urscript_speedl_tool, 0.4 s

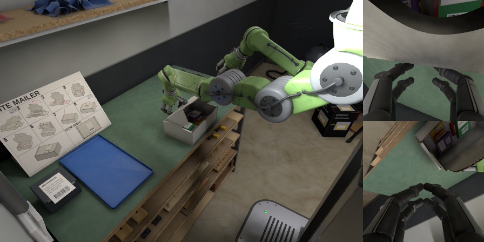R 177 500 980, -41 81 42, -90 -29 -32, 0, tips 18 -6 148, 18 8 147, -18 7 147, -18 -7 147. L -68 662 937, 0 92 39, -61 31 -73, 40, tips 18 28 147, 18 -28 147, -18 -28 147, -18 28 146. Base. Camera 727, -2 62 78, 100 4 0

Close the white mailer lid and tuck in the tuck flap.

speedl(in_tool([-0.018, 0.061, -0.062, -0.25, 0.20, 1.23]), a=5) # right
rq_move(255) # right
set_thumb([0.000, 0.008, -0.004]) # right
set_index([0.000, -0.007, -0.007]) # right
set_middle([0.000, -0.009, -0.005]) # right
set_ring([0.000, 0.009, -0.005]) # right
speedl(in_tool([0.000, 0.000, 0.000, 0.00, 0.00, 0.00]), a=5) # left
rq_move(175) # left
set_thumb([0.000, 0.000, 0.000]) # left
set_index([0.000, 0.000, 0.000]) # left
set_middle([0.000, 0.000, 0.000]) # left
set_ring([0.000, 0.000, 0.000]) # left
set_base([0.000, 0.000, 0.000])
